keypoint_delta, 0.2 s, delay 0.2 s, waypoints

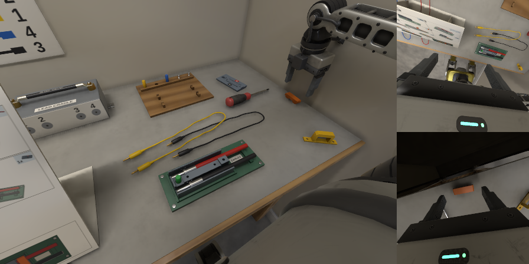R 339 310 504, 14 99 6, 39 0 -92, 84. L -209 -22 140, 0 100 0, 86 0 51, 110. Base. Head -30 47. Camera 373, 0 73 68, 100 0 0

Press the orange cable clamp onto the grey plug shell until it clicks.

R500514501504501490496501506 L500500500 B500500500 E502496
